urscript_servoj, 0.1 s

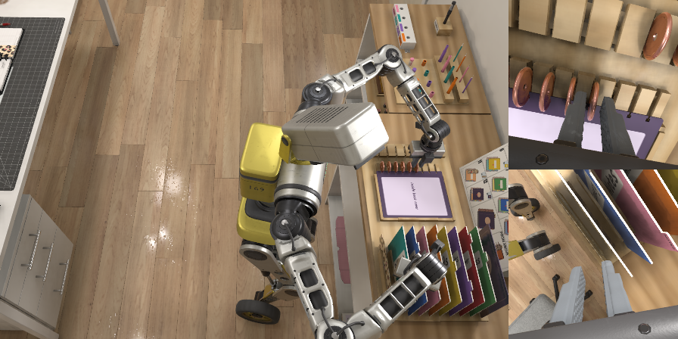R joints 111 64 -102 116 -73 81 -28, 395 -225 1047, 4 21 -98, 98 -19 0, 20. L joints 91 52 -116 92 -90 65 143, 460 293 854, 0 0 -100, 98 21 0, 17. Torso joints 434. Base. Camera 46 -707 2310, -10 50 -86, 98 22 1
servoj([1.9294, 1.1104, -1.7779, 2.0207, -1.2813, 1.4182, -0.4854]) # right
rq_move(208) # right
servoj([1.5925, 0.9102, -2.0195, 1.6141, -1.5779, 1.1410, 2.4881]) # left
rq_move(215) # left
set_torso([0.434])
set_base([0.000, 0.000, 0.0000])

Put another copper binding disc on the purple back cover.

servoj([1.9285, 1.1083, -1.7780, 2.0198, -1.2819, 1.4177, -0.4844]) # right
servoj([1.6359, 0.9629, -1.9968, 1.5954, -1.5411, 1.1997, 2.4038]) # left
set_base([0.000, 0.000, 0.0005])
